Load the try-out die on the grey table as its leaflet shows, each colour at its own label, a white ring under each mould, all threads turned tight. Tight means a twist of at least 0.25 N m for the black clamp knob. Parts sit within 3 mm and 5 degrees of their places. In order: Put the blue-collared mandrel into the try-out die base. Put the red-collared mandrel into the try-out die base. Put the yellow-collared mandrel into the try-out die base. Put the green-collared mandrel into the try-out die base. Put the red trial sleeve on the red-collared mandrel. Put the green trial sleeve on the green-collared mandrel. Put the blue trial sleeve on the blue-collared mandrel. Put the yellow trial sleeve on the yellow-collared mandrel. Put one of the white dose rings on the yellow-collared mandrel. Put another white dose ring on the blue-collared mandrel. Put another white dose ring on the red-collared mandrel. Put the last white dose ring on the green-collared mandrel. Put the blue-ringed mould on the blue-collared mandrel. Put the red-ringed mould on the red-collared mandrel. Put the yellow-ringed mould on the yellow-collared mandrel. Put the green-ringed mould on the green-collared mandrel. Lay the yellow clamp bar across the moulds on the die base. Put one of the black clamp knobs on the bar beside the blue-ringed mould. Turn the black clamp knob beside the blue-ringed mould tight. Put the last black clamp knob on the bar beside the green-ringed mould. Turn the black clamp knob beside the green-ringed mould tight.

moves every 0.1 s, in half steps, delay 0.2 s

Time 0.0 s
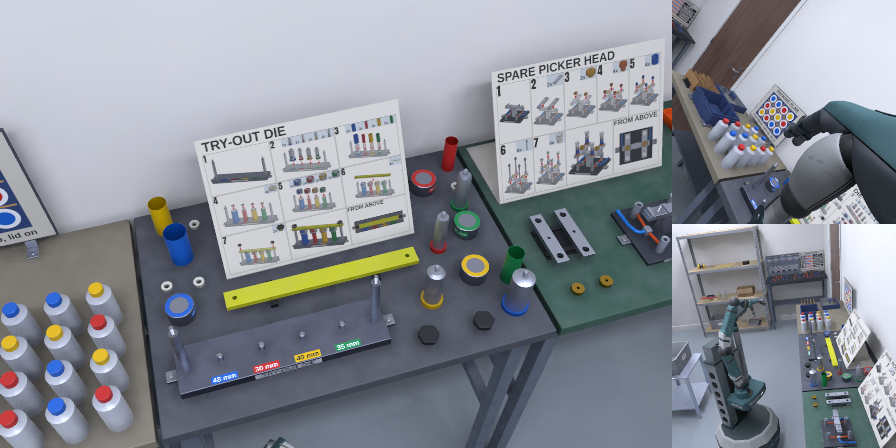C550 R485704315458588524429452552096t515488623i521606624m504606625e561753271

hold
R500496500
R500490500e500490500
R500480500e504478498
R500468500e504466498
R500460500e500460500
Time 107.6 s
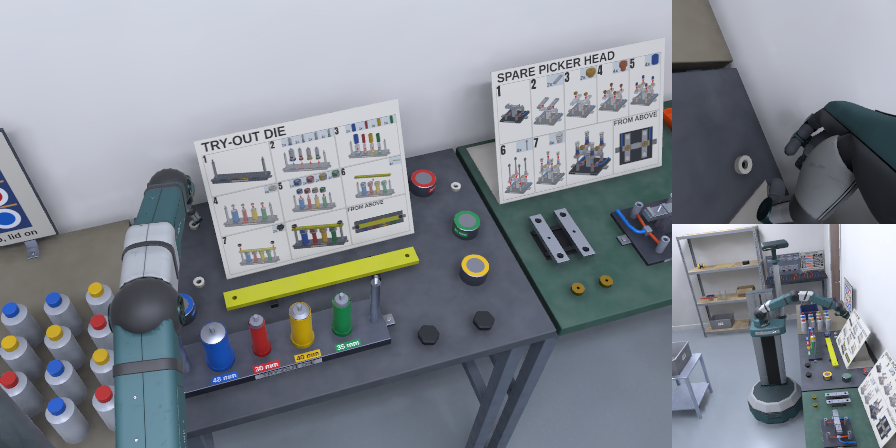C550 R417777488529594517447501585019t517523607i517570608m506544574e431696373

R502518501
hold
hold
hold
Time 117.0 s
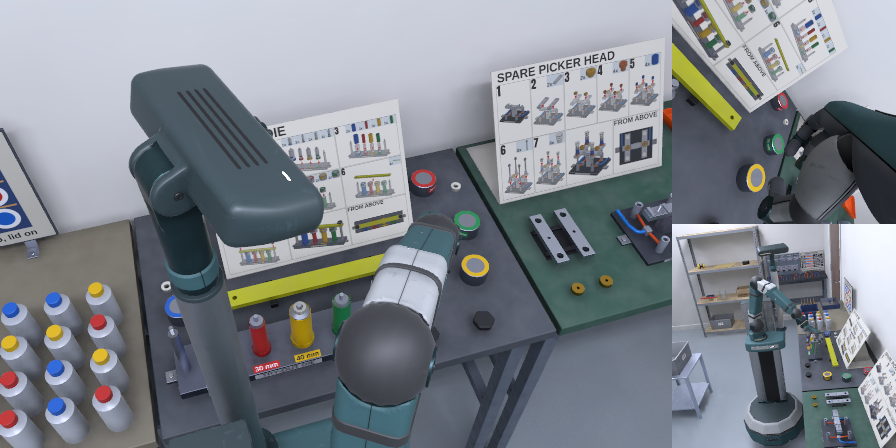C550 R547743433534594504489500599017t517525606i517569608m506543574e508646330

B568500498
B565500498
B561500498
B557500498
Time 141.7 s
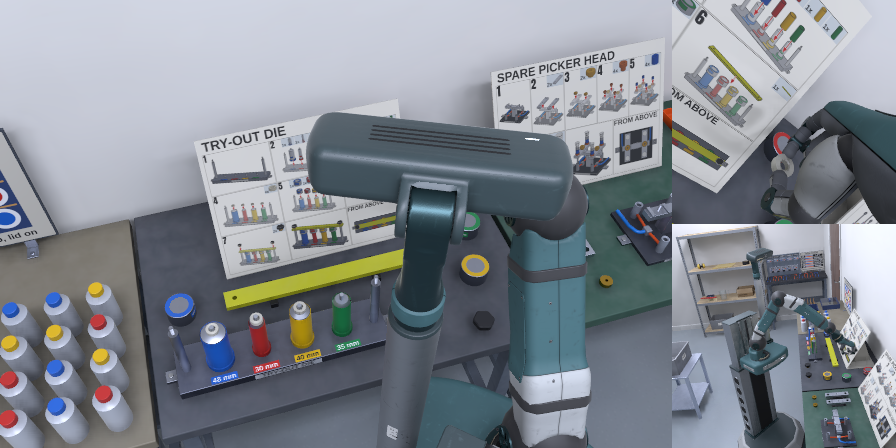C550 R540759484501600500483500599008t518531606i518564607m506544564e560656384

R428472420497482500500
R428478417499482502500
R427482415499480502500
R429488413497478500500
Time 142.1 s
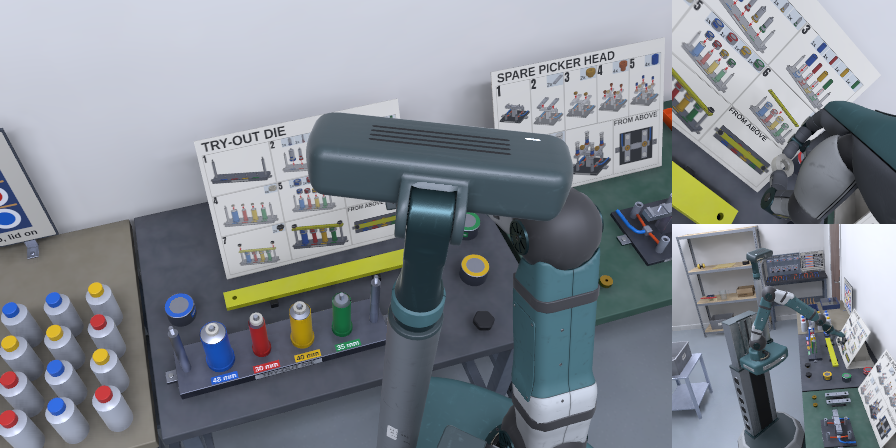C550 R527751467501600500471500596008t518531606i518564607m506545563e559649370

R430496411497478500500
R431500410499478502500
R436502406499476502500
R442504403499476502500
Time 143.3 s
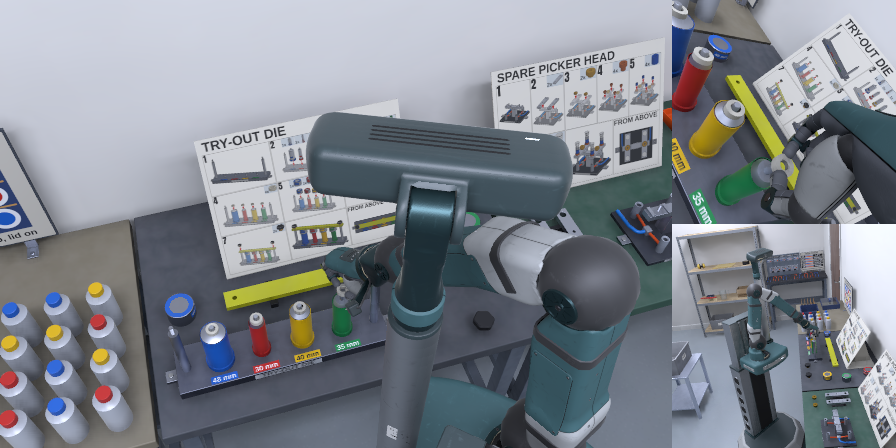C550 R499755420500600500437500577008t518531606i518564607m506545563e562645349

hold
R500510500
R500520500
R499524502
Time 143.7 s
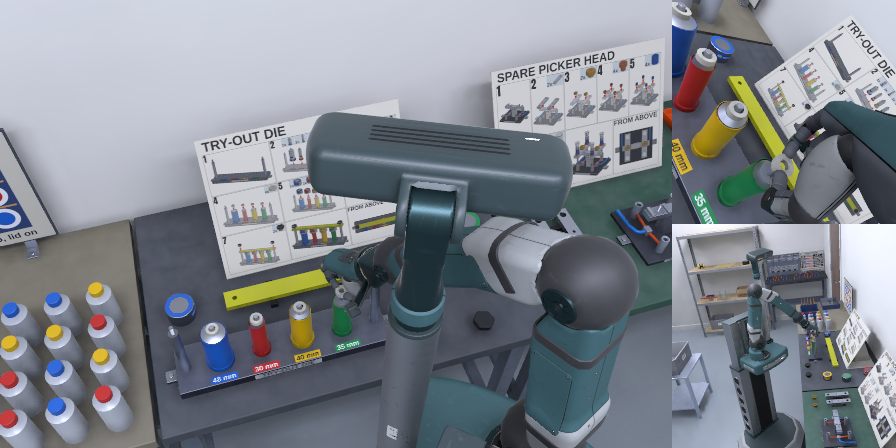C550 R498756420500600500436500577008t518531606i518564607m506545563e561645349

R500522500
R501512498
R501504498
hold
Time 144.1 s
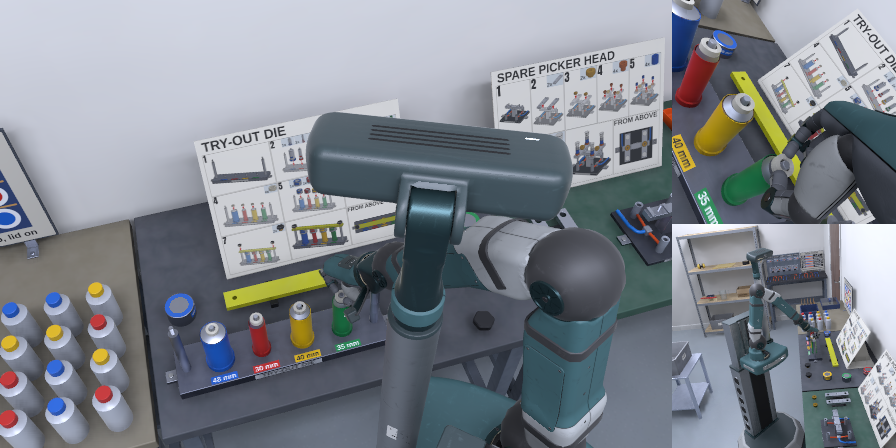C550 R498760420500600500436500577008t518531606i518564607m506545563e559645352

R500502500
Rt500504499
Rt500501500i500499500
Rt500499500i500501500
Rt500496501i500503500
Rt500495500i500505500
hold
Ri499502500m500499504
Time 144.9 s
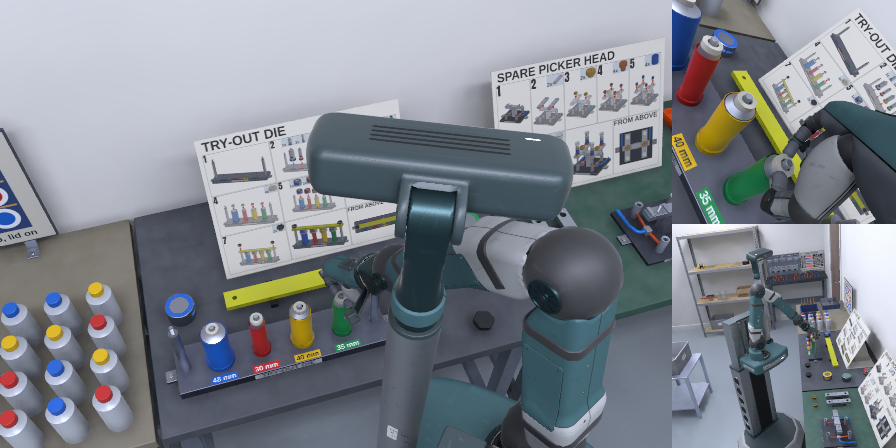C550 R498761420500600500436500577011t518529606i518565607m506545563e559645353

Rm500500506
R500498500t499499500m500500506
R500488500m500500506
R500476500m500499505
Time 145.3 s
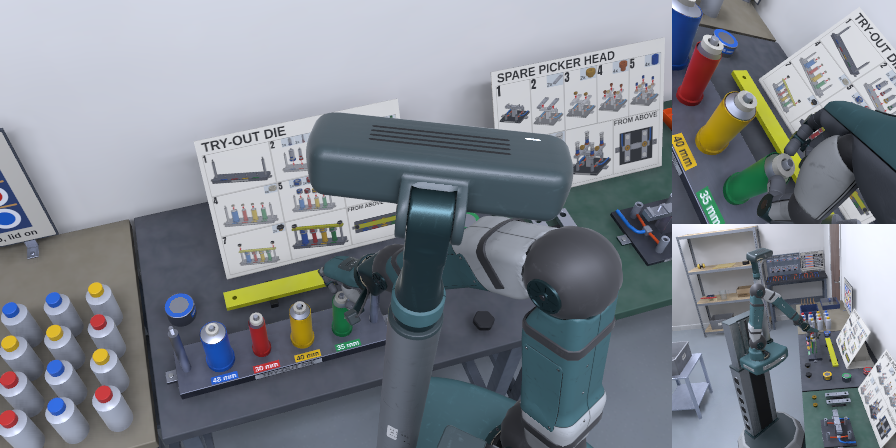C550 R498761420500600500436500577016t518526606i517569607m506544566e558645353

R500462500m500499504
R500454500
R500462500
R500478500
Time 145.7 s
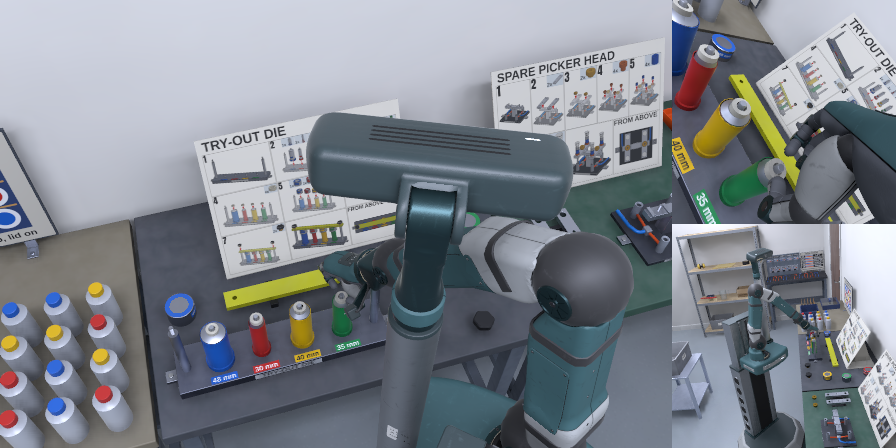C550 R498756420500600500436500577017t517525606i517569607m506544573e561645349

hold
hold
hold
Rt500500501i500501502m500500501
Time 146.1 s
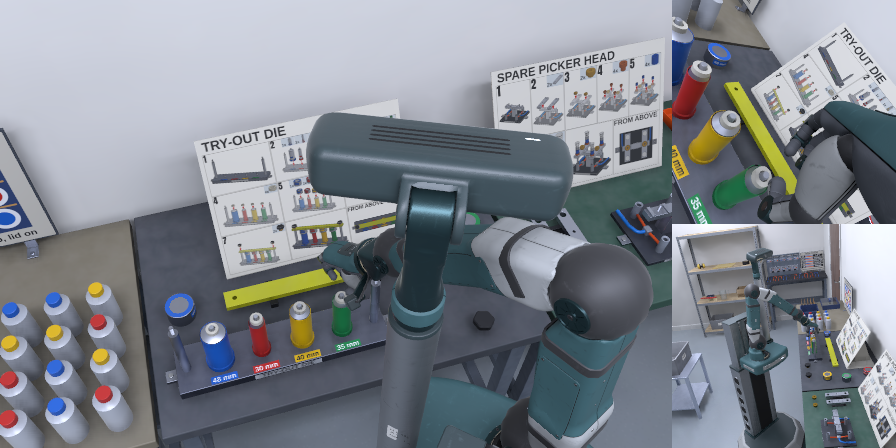C550 R498750420500600500436500577016t517525606i517569607m506543574e564644346

Rt501494509i499509511m499501512
Rt501482517i501522517m498514535
Rt501471515i502528513m498537546
Rt498471507i504522505m499557536
Rt499482501i504511501m500542516
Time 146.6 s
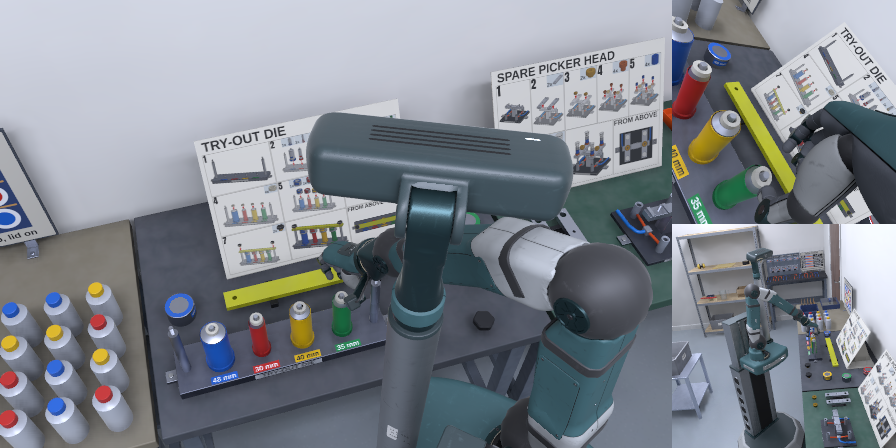C550 R498751420500600500436500577040t518513620i517586623m505549600e564644346

Rt498493499i503506499m500525501
Rt499497499i501504499m500512499
hold
R500496500i500503499
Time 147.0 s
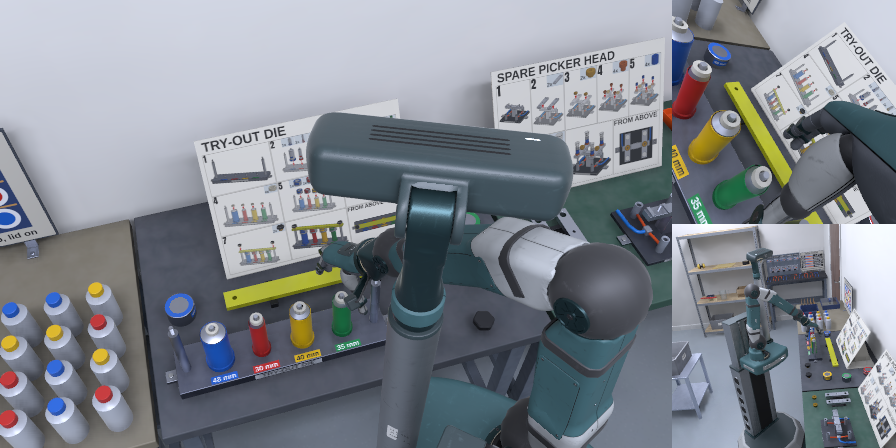C550 R498751420500600500436500577096t516490624i521603625m504600625e564644346

R495484503
R480476509500498500500
R452482518500494500500
R426496529500490500500t500514502i500492501m500491500
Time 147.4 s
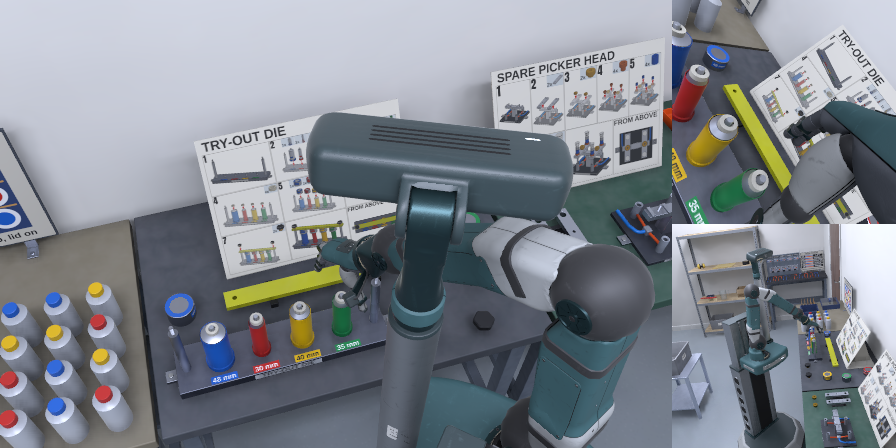C550 R497748421500600500436500577096t516488623i521605624m504606625e564644346

R412510530503488502500t500517502i500488501m500488500
R406520528505488504500i500490500m500488500
R405526524503488505500t500504500i500494499m500495500
R401528521503490505500t499502499i500499499m500495500
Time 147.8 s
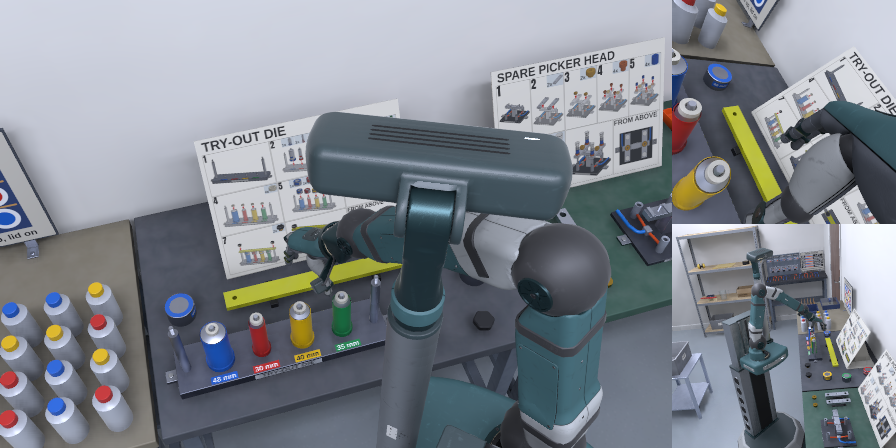C550 R481748426500600501430499571079t516501625i521594627m504596625e556646354

R402526517503490505500i500497500m500495500
R403526513503488505500t500503500i500499500m500499500
R400526510503488505500t500501500m500499500
R398526506503488505500i500498500m500499500
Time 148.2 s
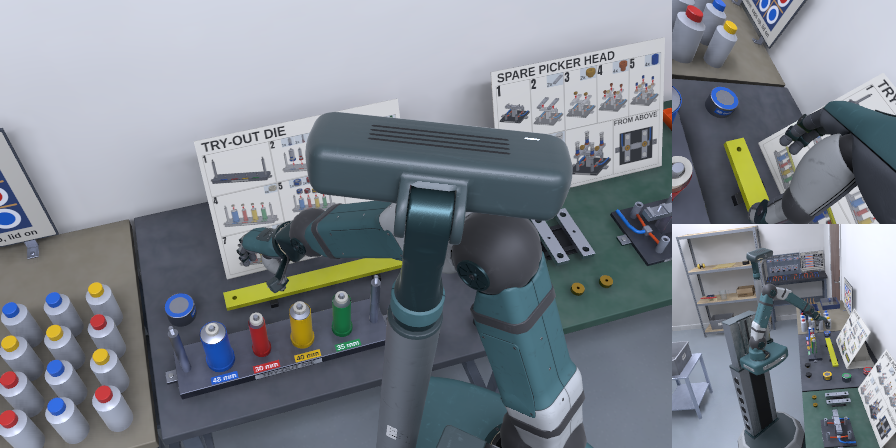C550 R459754431497600503424496565070t515505624i521590626m504590625e542651365

R399526502503490505500t500499500
R400528500505490507500
R403534497505490507500
R410542495503490505500
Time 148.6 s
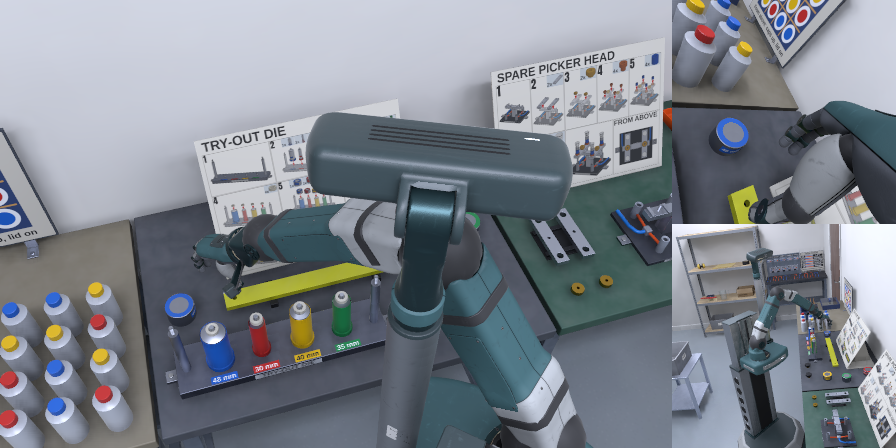C550 R437760432494600504419493559068t515506624i521588626m504589625e527660372

R424552493502492504500
R444558494500494503500
R468550495
R487534497
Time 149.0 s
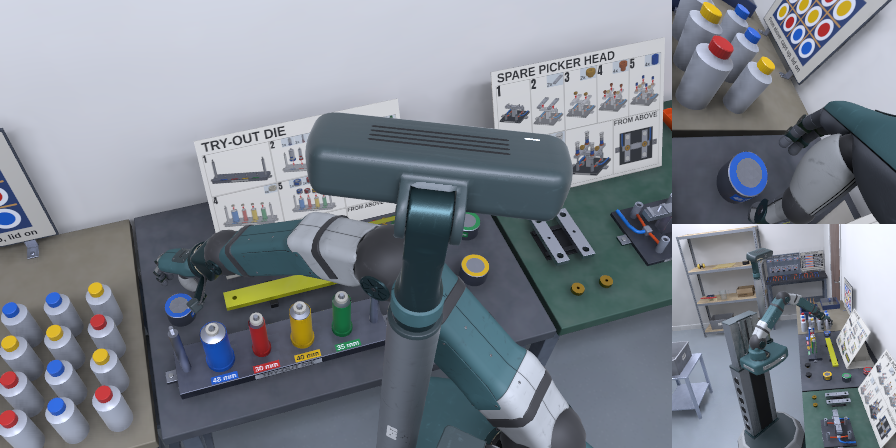C550 R421769432492600506416490553068t515505624i521588626m504589625e514672376

R497514498
hold
hold
hold
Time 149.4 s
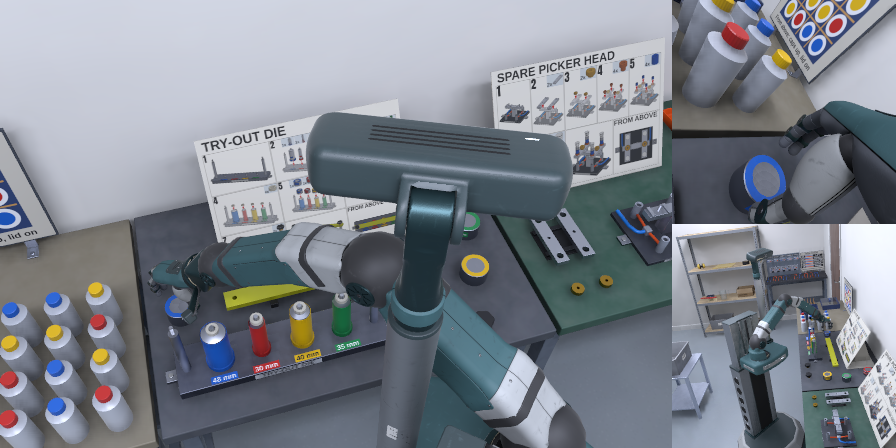C550 R416776431491599506415490552068t515505624i521588626m504589625e510678378

R500516500
R502530501t500501500i500501500
R502536501t500506500i500498500m500498500
R500534500t500502500m500497500
R500520500t500507500i500496500
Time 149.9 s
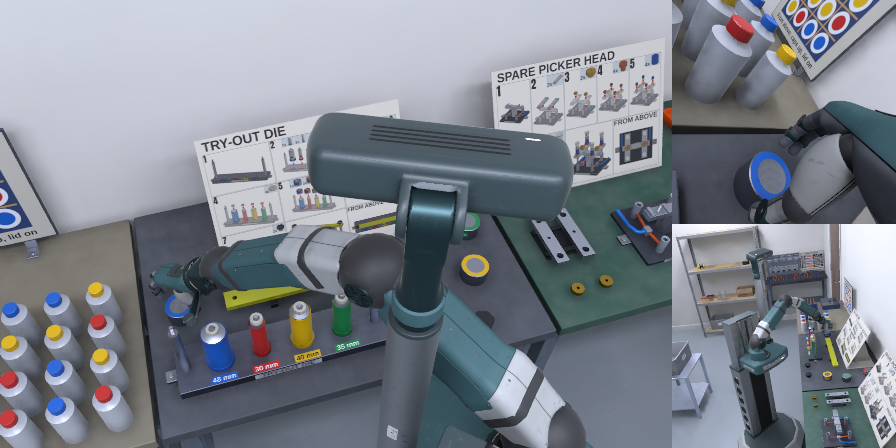C550 R416780431491599506415489552068t515505624i521588626m504589625e509679378

Rt500499500i500499500
hold
Rt500504500i500495500m500494500
Rt500505500i500490500m500489500
